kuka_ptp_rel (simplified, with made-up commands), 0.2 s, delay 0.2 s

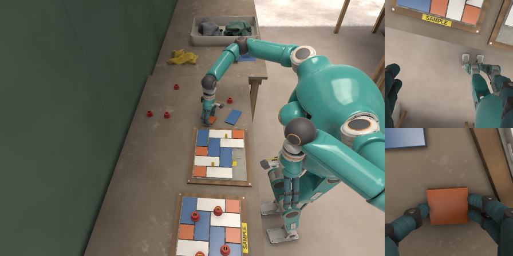R joints 75 65 -71 101 86 -79 -3, 465 -247 17, -1 2 -100, 58 82 1, 50, tips 0 -35 145, 12 32 146, -12 33 146. L joints 83 101 -43 121 -62 105 -43, 322 346 284, 0 0 -100, 0 -100 0, 126, tips 0 75 145, 12 -74 147, -12 -74 147. Torso joints 475. Base. Camera 600 754 995, -3 -69 -72, -99 9 -5

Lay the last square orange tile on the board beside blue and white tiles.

R: PTP_REL {A1 3.07, A2 -1.32, A3 0.88, A4 1.86, A5 1.70, A6 -3.84, A7 1.12}
R: GRIP(35.2)
L: PTP_REL {A1 -0.02, A2 -0.15, A3 -0.05, A4 -0.12, A5 -0.09, A6 0.04, A7 -0.01}
